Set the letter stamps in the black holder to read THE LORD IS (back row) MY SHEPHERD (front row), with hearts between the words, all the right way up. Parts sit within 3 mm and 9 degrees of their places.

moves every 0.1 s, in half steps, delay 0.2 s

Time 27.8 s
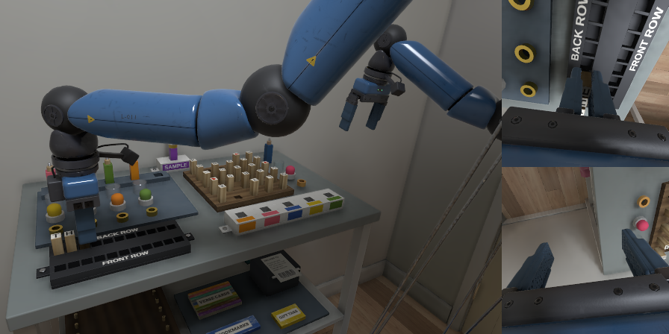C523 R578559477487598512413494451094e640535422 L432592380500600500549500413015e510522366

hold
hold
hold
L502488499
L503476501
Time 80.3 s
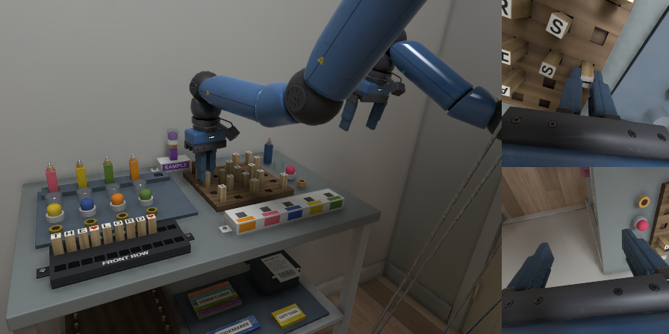C523 R578559477487598512413494451094e640535422 L476592452500600500424500435015e528524393

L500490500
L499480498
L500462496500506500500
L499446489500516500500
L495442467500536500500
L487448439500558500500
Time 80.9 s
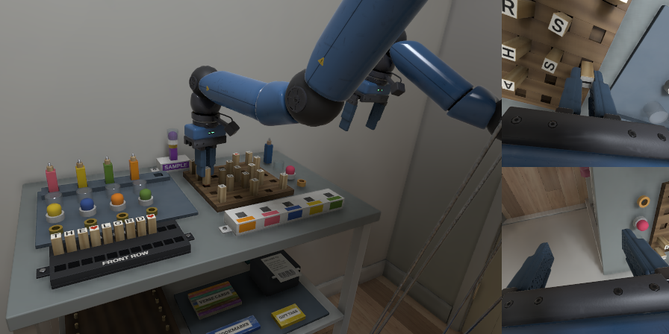C523 R578559477487598512413494451094e640535422 L476588452500600500423500437016e529525392

L483468417500576500500
L481490404500588500500
L480500398497592499500
L478500399497592499500
L478500399498594501500
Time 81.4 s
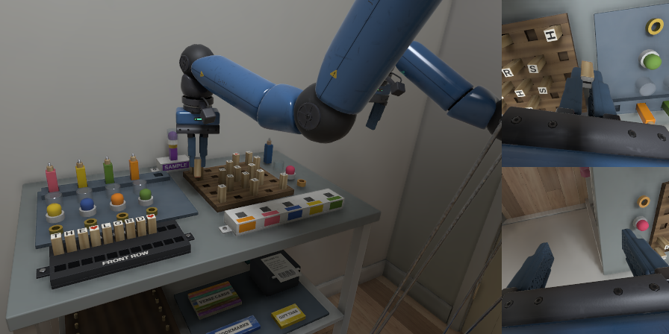C523 R578559477487598512413494451094e640535422 L472577435500600501401500489014e532529382

L480502398500592500500
L480510403500586500500
L481520413498576501500
L485534440498558501500
L490542467498538501500
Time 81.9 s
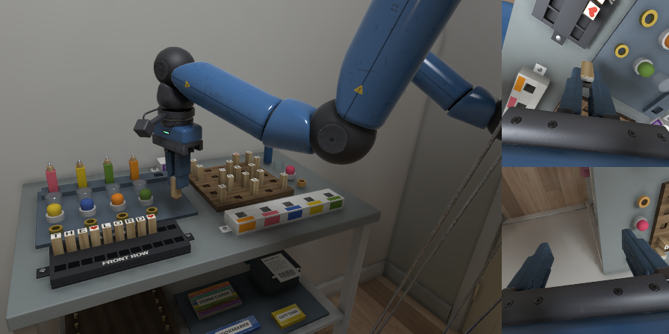C523 R578559477487598512413494451094e640535422 L467578407500600501427500568014e536533370

L495536487498520501500
L498522496
L500510500
hold
hold
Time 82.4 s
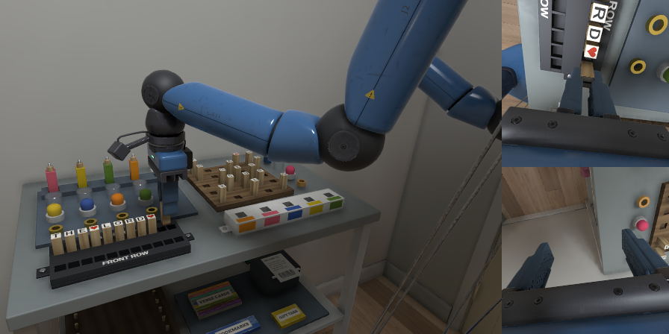C523 R578559477487598512413494451094e640535422 L464587398500600499452501588014e538534367

hold
L497500499
L494504496
L491504496
L491504496
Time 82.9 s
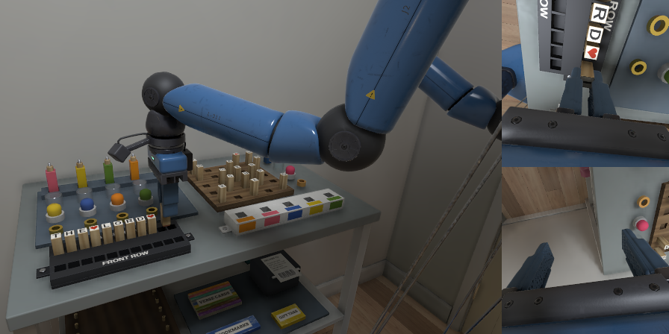C523 R578559477487598512413494451094e640535422 L464587398500600499452500587014e538534367

L495508498
L499510498
L500510500
L500510500
L500510500
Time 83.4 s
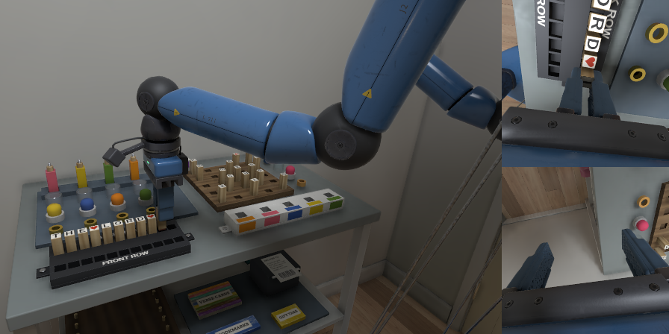C523 R578559477487598512413494451094e640535422 L462589397500600499451500587014e536533367

L500510500
L500510500
L500506500501500502513
L502502499
L502502499
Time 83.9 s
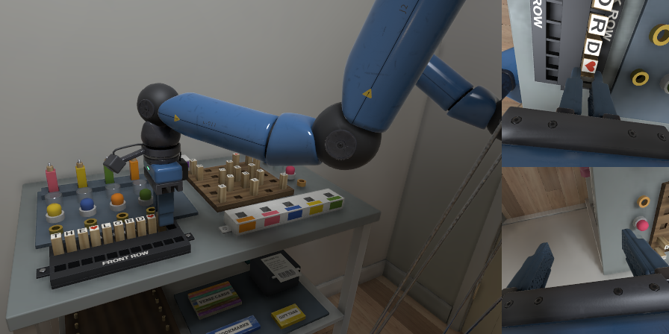C523 R578559477487598512413494451094e640535422 L462592397500600499452500587014e536533367

hold
hold
hold
hold
hold
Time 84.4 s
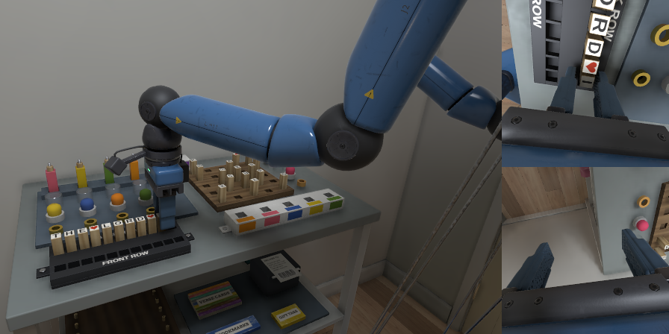C523 R578559477487598512413494451094e640535422 L462593397499600500451500587027e537533367

hold
L500488500
L501476502
L506462513500496500500
L514452531500490500500
L527460563500476500500
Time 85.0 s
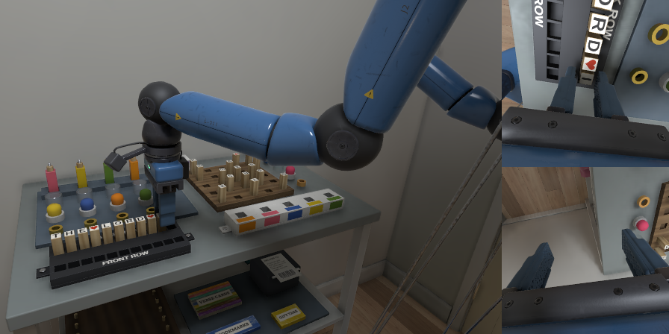C523 R578559477487598512413494451094e640535422 L463590397499600500451500587027e537533367

L539478590501458497500
L546492605501438497500
L547498611500424500500
L547500611500418500500
L546500609502418499500
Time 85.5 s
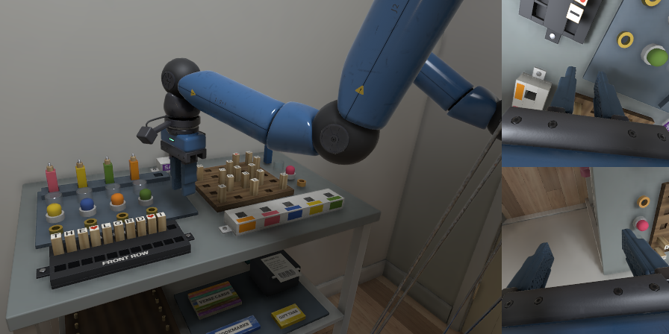C523 R578559477487598512413494451094e640535422 L472582419500600500422500562027e537532374

L544500605502418499500
L543500599502418499500
L537502582502426499500
L528506564502436499500
L518510540500454500500
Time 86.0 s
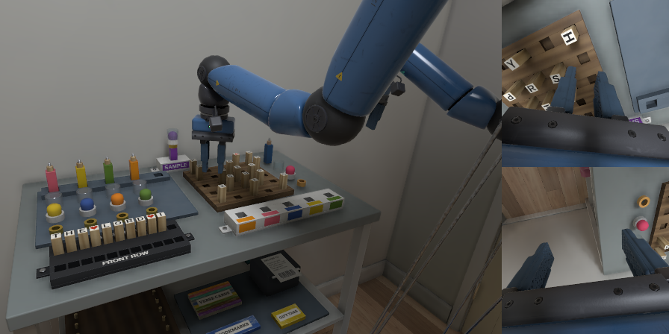C523 R578559477487598512413494451094e640535422 L484582447500600500400500491027e535528387

L508510521501472502500
L503508505502486499500
L500502500502496499500
hold
hold
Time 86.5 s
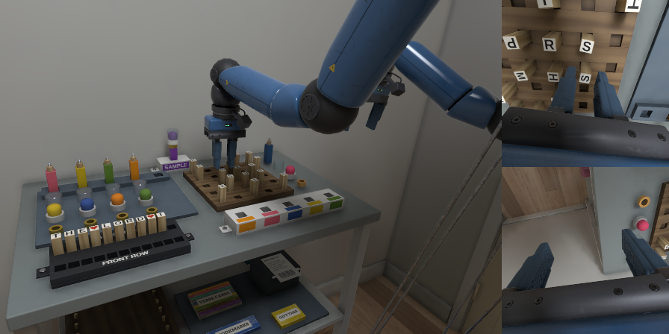C523 R578559477487598512413494451094e640535422 L488585455500600500408500461027e535527391

L500508500
L499518498
L499526498500502500500
L500530500
L500524500
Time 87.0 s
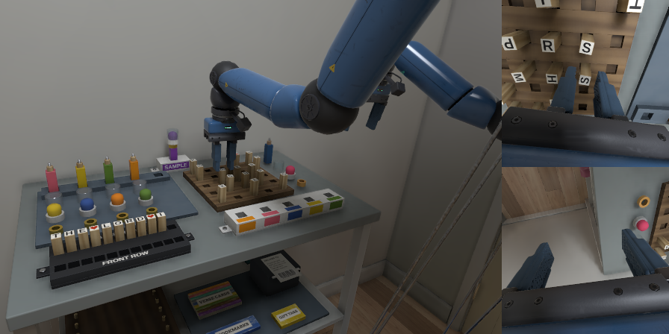C523 R578559477487598512413494451094e640535422 L487587455500600500408500461027e535527391

L500514500500500500473
L500506500
hold
hold
hold
